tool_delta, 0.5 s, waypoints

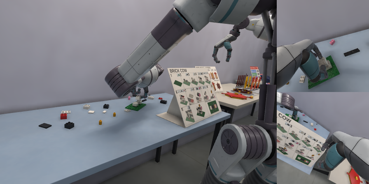R 583 13 1187, 15 98 -16, -64 22 74, 45, tips 21 26 153, 30 90 155, 5 91 154. L 32 340 1192, 1 100 -1, 92 -2 -39, 13, tips 25 -34 133, 26 -80 135, 9 -55 79. Base. Camera 394, 2 24 97, 100 -9 0

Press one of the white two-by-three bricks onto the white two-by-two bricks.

R502500500500500500499t500500500i500500500m500499500 L501501506500501500487t501487494i503516492m500500500 B500500500
